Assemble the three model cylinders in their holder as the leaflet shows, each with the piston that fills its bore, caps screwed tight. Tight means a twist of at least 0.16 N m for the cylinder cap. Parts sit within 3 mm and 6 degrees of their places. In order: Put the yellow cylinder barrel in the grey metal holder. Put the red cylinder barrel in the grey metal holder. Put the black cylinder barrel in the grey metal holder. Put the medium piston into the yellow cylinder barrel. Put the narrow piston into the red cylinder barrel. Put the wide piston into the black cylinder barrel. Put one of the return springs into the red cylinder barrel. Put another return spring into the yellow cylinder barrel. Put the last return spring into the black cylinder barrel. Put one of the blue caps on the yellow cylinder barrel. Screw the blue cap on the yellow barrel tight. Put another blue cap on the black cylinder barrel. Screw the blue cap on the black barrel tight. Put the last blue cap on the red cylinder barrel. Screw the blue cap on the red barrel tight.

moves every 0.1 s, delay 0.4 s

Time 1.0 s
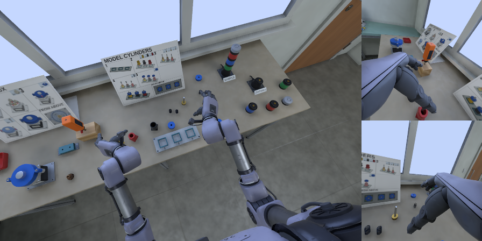C568 R523668341473583549536462585096t515488623i526605624m505606625r484606622l460602603e571651227 L421667302488568572598496521096t515512623i526395624m505394625r484394622l460398603e472650193

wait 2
Lr501511501l500502501
Lr504542494l505524507
Lr505563467l511553495
Lr504552447l512561468
Lr501525456l508540453
Lr500505478l502512464
Lr500501493l499499484
Lr500500495l500499494
R504495498502500499500 Lt500497501i500503501m500504500r500499496l500500496
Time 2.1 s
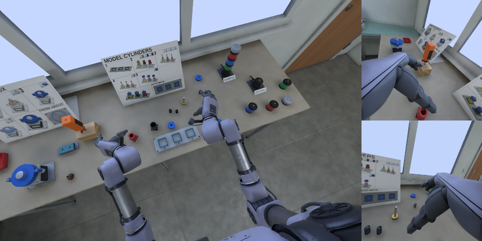C568 R523668341473583549536462585096t515488623i526605624m505606625r484606622l460602603e571651227 L421667302488568572598496521096t515512623i526395624m505394625r489456592l471450599e472650193

R510486496505500496500 Lt500493501i499507501m500507500
R516476492508500494500 Lt500490501i499510501m500510500
R520467488510500492500 Lt500489501i499511500m500511500
R521462485512499492500 Lt500489500i499510500m500511500
R519460484513499491500 Lt500489500i499510500m500511500
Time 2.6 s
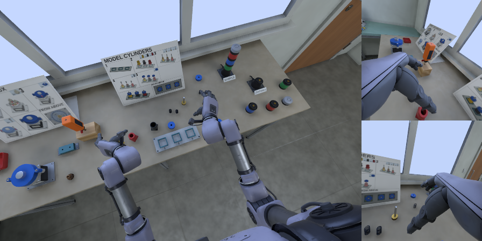C568 R523667341473582550536461584096t515488623i526605624m505606625r484606622l460602603e572651227 L421667302487568572598496521096t515512623i526395625m505394625r489460567l473462561e472650193

R515464484511499493500 Lt500499500i500501500m500501500
R511470486509500494500 Lt500486500i499507500m500507500r500500498l500500499
R508477490507500496500 Lt500498500i500500499m500502500r500500499l500501500
R505484493505500497500 Lt500497500i500503500m500505500
R502492496 Lt500494499i500504499m500505499l500500501
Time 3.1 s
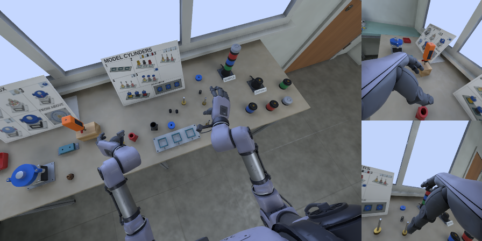C568 R533650335483575564529441576096t515488623i526605624m505606625r484606622l460602603e583648221 L421667302488568572598495521070t515496625i524411626m505411625r489460566l473462560e472650193

Lt501477497i499512500m500512498r500500498l500499498
R500500500 Lt500496500i500503500m500503500r500500501l500499500
Lt500507500i500497500m500497501
Lm500493501
hold
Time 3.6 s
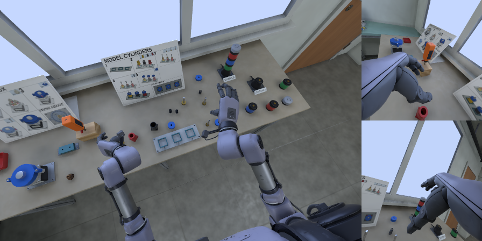C568 R537639331488568572524432569096t515488623i526605624m505606625r484606622l460602603e588646217 L421667302488568572598496521058t515489625i524416625m505417625r489460565l473463560e472650193

hold
L499499500500500501500
L496497502501501503500
L491492504502502507500
L486487506503502512500
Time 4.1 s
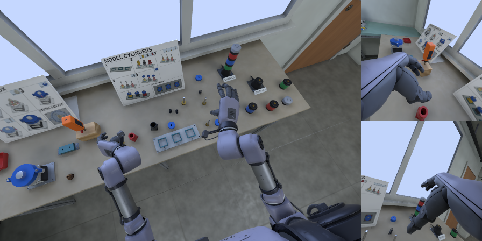C568 R537639330488568572524432569096t515488623i526605624m505606625r484606622l460602603e588646217 L421667302488568572598496521057t515489624i524417625m505417625r489460566l473462559e472650193

L482482509504503517500
L480477512504505522500
L480472514504507526500
L482467515504510530500
L487464516504512533500
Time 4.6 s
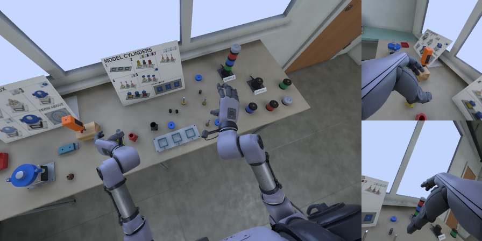C568 R537639331488568572524432569096t515488623i526605624m505606625r484606622l460602603e588646217 L418664303483565574598505519058t515489624i524417625m505417625r489460566l473462559e471650193

L493463518503514536500
L501465520501517539500
L509470520499519540500
L517477519496521541500
L523488518492522540500
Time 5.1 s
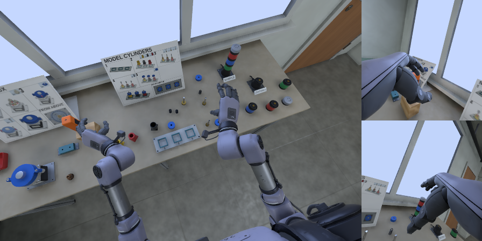C568 R537639330488568572524432569096t515488623i526605624m505606625r484606622l460602603e588646217 L408649311467547582587549507058t515489624i524417625m505417625r489460566l473462559e465651193

L526500516489523540500e482500501
L526512511486524539500
L525525506482524538500
L519536500478523537500
L511543494476521534500
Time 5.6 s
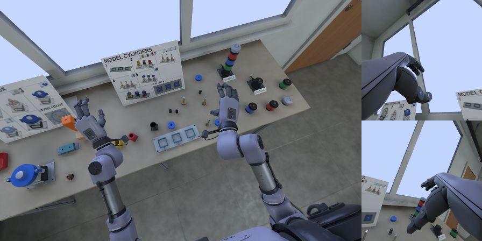C568 R537639331488568572524432569096t515488623i526605624m505606625r484606622l460602603e588646217 L414634321472528592531593481058t515489624i524417625m505417625r489460566l473462559e457651194

L503547488475519530500
L495549482474517528500
L489545478474514525500
L484541475475511522500
L481536474476509518500
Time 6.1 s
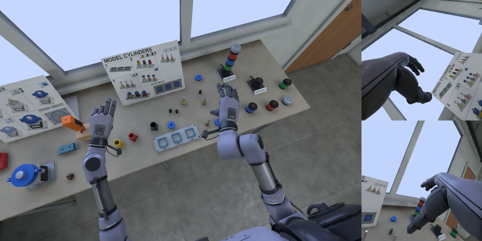C568 R537639331488568572524432569096t515488623i526605624m505606625r484606622l460602603e588646217 L425648323485545588456577454058t515489624i524417625m505417625r489460566l473462559e449651195

L480528474479507515500
L482521477483505512500
L485516481486503510500
L489511486489502507500
L493505492494501504500
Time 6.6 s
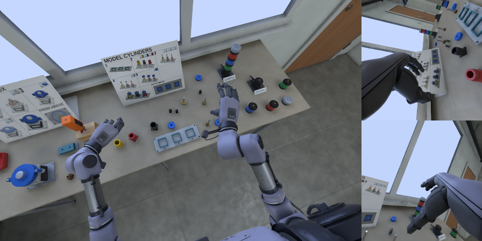C568 R537639330488568572524432569096t515488623i526605624m505606625r484606622l460602603e588646217 L419672311479572566420526446058t515489624i524417625m505417625r489460566l473462559e441650195

L497502497
L499501499499500500500
hold
hold
hold
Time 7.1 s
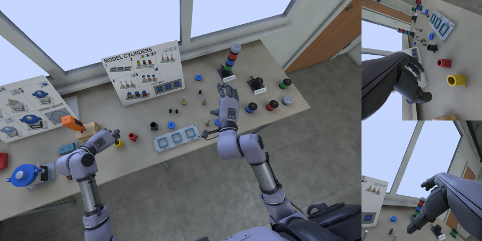C568 R537639331488568572524432569096t515488623i526605624m505606625r484606622l460602603e588646217 L411680301470581550415501448058t515489624i524417625m505417625r489460566l473462559e438649195

R500504500e501504500 L501504500e501504500
R500512500e501512500 L501512500e501512500
R500520500e501519499 L500520500e501520500
R500524500e500522499 L500524500e501523500
R500523500e500522499 L500522501e501522500
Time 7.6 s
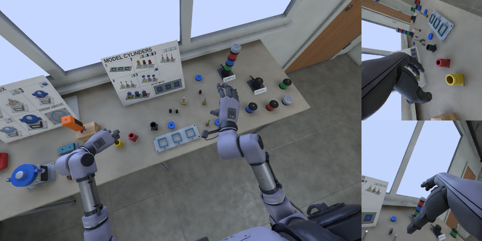C568 R537639331488568572524432569096t515488623i526605624m505606625r484606622l460602603e588646217 L411681301470582549415500448058t515489624i524417625m505417625r489460566l473462559e438649195

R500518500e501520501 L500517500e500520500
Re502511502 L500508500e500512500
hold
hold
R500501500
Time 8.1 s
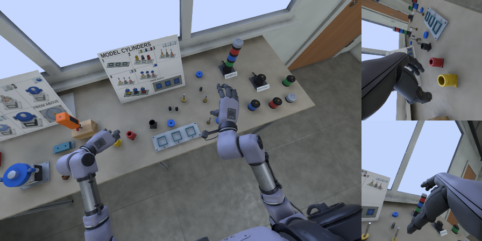C569 R538643326488568572524432569096t515488623i526605624m505606625r484606622l460602603e588649212 L412685296470582549415500448058t515489624i524417625m505417625r489460566l473462559e439652190

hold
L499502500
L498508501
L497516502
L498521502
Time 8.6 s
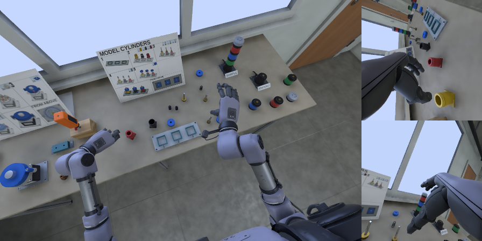C569 R534640329488568572524432569096t515488623i526605624m505606625r484606622l460602603e584647215 L408681300470582549414500448058t515489624i524417625m505417625r489460566l473462559e434650194

L499523501
L500516500
L500507499500500501500
hold
L500500500
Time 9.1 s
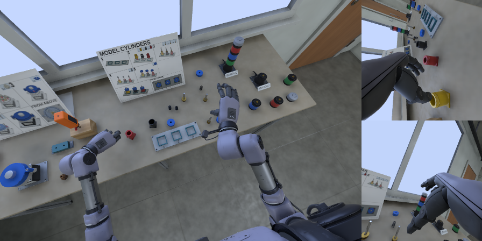C569 R534640329488568572524432569096t515488623i526605624m505606625r484606622l460602603e584647215 L407688301470582549414500448058t515489624i524417625m505417625r489460566l473462559e434650195

hold
hold
L500510500t500495500i500504500m500503500
L500519500t500493500i499505500m500505500
L500519500i499505500
L500513500t500496500i500505500m500505500
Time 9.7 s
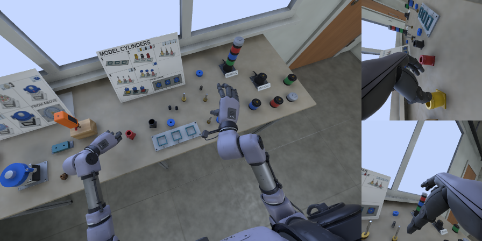C569 R534640329488568572524432569096t515488623i526605624m505606625r484606622l460602603e584647215 L407691301470581549414500448058t515489624i524417625m505417625r489460566l473462559e435650195

L500507500t500497500i500505500m500505500
Lt500497500i500505500m500505500
Lt500497500i500504500m500505500
Lt500497500i500504500m500505500
Lt500497500i500504500m500505500
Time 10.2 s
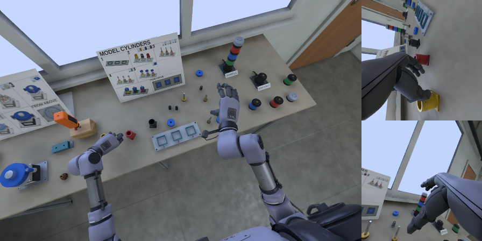C569 R534640329488568572524432569096t515488623i526605624m505606625r484606622l460602603e584647215 L407698301470582549414500448046t515483624i523422625m505422625r489460566l473462559e436650196

Lt500496500i500504500m500505500
Li500504500m500505500
Lt500496500i500504500m500505500
Lt500496500i500504500m500505500
Lt500496500i500504500m500505500
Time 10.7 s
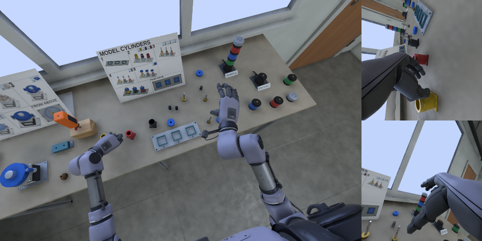C569 R534640329488568572524432569096t515488623i526605624m505606625r484606622l460602603e584647215 L407698301470582549414500448035t515479624i523429625m505430625r489460566l473462559e436650196

Lt500496500i500504500m500505500
Lt500496500i500504500m500505500
Lt500496500i500504500m500505500
Lt500496500i500504500m500505500
Lt500496500i500504500m500505500
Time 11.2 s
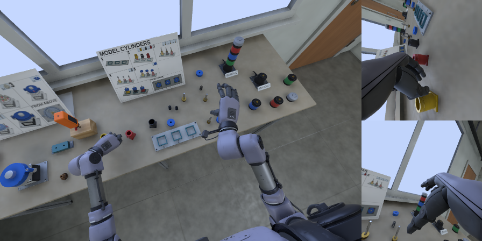C569 R534640329488568572524432569096t515488623i526605624m505606625r484606622l460602603e584647215 L407698301470582549414500448022t515473624i522435625m505437625r489460566l473462559e436650196

Lt500496500i500504500m500505500
Lt500496500i500504500m500505500
Lt500496500i500505500
Lt499496500i500505500
Lt499495500i500505500
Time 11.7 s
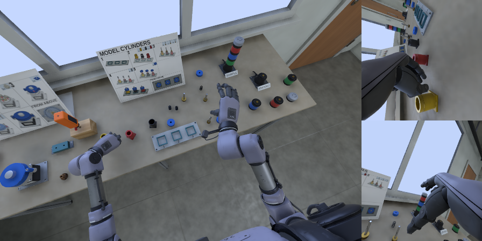C569 R534640329488568572524432569096t515488623i526605624m505606625r484606622l460602603e584647215 L407698301470582549414500448010t515468624i522441625m505445625r489460566l473462559e436650196

Lt500501500i500497500m500493500
Lt500505500i501492500m500490500
Lt500509500i501487500m500487500
Lt500511500i501487500m500488500
Lt500512500i501488500m500488500
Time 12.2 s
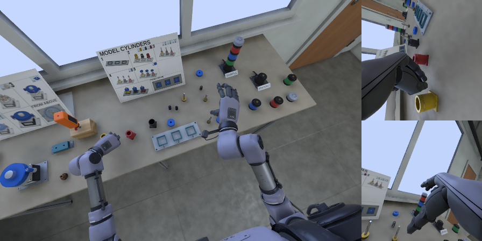C569 R534640329488568572524432569096t515488623i526605624m505606625r484606622l460602603e584647215 L407698301470582549414500448000t515462624i521447625m505450625r489460566l473462559e436650196

Lt500512500i501489500m500489500
Lt500512500i501489500m500489500
Lt500512500i501489500m500489500
Lt500510500i501491500m500490500
hold
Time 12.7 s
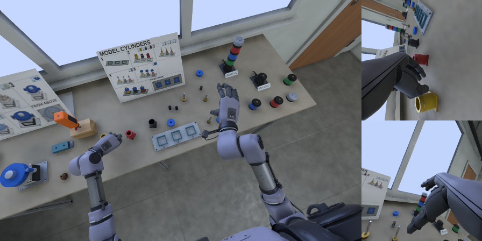C569 R534640329488568572524432569096t515488623i526605624m505606625r484606622l460602603e584647215 L407698301470582549414500448025t515473624i522433625m505433625r489460566l473462559e436650196

Lm500497500
Li500499500
hold
hold
L500499500
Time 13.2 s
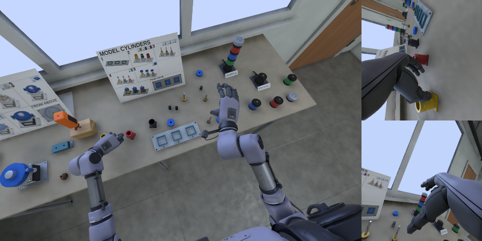C569 R534640329488568572524432569096t515488623i526605624m505606625r484606622l460602603e584647215 L407698301470582549414500448056t515489624i524418625m505417625r489460566l473462559e436650196

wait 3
L500497500
L500488500
L500478500
L499474500
L499474500
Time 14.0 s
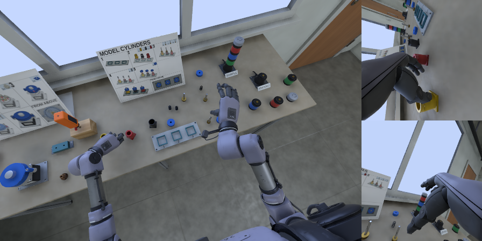C569 R534640329488568572524432569096t515488623i526605624m505606625r484606622l460602603e584647215 L407698301470582549414500448058t515490624i524417625m505417625r489460566l473462559e436650196

L500479500
L500486500
L500494500
hold
hold
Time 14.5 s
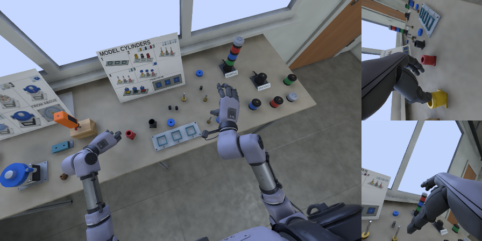C569 R534640329488568572524432569096t515488623i526605624m505606625r484606622l460602603e584647215 L407688301470582549414499448058t515490624i524417625m505417625r489460566l473462559e435650195

L500498500
L500489500
L500478500501499499500
L500468500503495494500
L499464500505491490500
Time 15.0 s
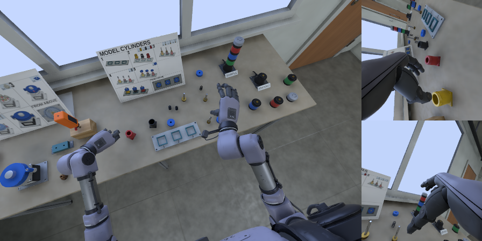C569 R534640329488568572524432569096t515488623i526605624m505606625r484606622l460602603e584647215 L407684301470582549414500448058t515490624i524417625m505417625r489460566l473462559e434650195

L499470500506490488500
L499479500506491488500
L500487500504493491500
L500492500503495494500
L500496500
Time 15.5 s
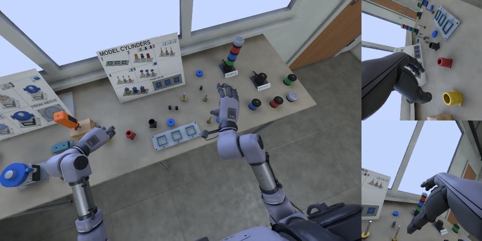C569 R534640329488568572524432569096t515488623i526605624m505606625r484606622l460602603e584647215 L407671301473582551420510441058t515490624i524417625m505417625r489460566l473462559e430649193

hold
hold
hold
hold
hold
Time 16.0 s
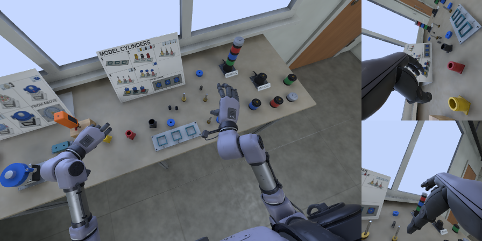C569 R534640329488568572524432569096t515488623i526605624m505606625r484606622l460602603e584647215 L407665301478582553428523435058t515490624i524417625m505417625r489460566l473462559e427648188

hold
L495511503498498503500
L489524505496496506500
L484536508495494508500
L480542509494494510500
L481542509494494510500
L485534507495494509500
L489524504497496506500
